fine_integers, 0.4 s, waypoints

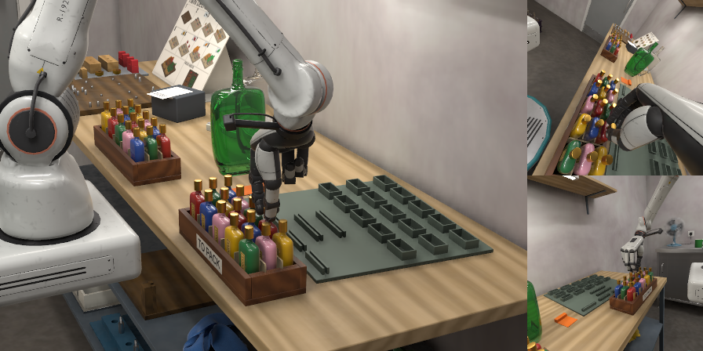R 458 -16 129, 0 0 -100, 26 97 0, 6, tips 22 53 176, 34 82 178, 9 79 178, -14 57 89, -30 56 80. Base. Camera -211 -1328 742, 42 84 -35, 89 -45 0
45809,-1584,12933,-4135,-31129,-22,616,2200,5304,17648,3374,8174,17795,930,7927,17827,-1415,5701,8912,-2993,5607,8018,0,0,0

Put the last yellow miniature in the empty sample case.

45815,-1583,15304,-4132,-31124,-20,0,2200,6204,17448,3332,7776,17700,868,7371,17613,-1398,5813,8235,-2982,5782,7461,15,14,0
